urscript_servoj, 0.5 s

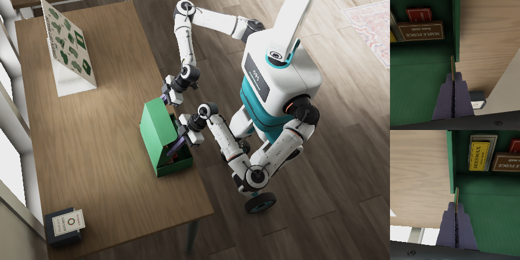R joints 103 30 -102 111 61 -79 93, 550 -103 172, 60 -5 -80, 11 99 2, 2. L joints 78 31 -74 112 47 -97 80, 549 116 174, 60 6 -80, -12 99 -2, 2. Torso joints 340. Base. Camera 777 805 1514, -23 -48 -85, -94 35 6
servoj([1.8023, 0.5216, -1.7845, 1.9435, 1.0672, -1.3802, 1.6253]) # right
rq_move(251) # right
servoj([1.3696, 0.5434, -1.2878, 1.9618, 0.8276, -1.6967, 1.3903]) # left
rq_move(251) # left
set_torso([0.340])
set_base([0.000, 0.000, 0.0000])

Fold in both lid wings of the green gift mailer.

servoj([1.5911, 0.4084, -2.1650, 2.2373, 0.1377, -1.7270, 2.2126]) # right
rq_move(255) # right
servoj([1.1549, 0.6029, -1.7376, 2.2592, -0.1324, -1.7198, 1.7847]) # left
rq_move(255) # left
set_base([0.000, 0.000, -0.0001])
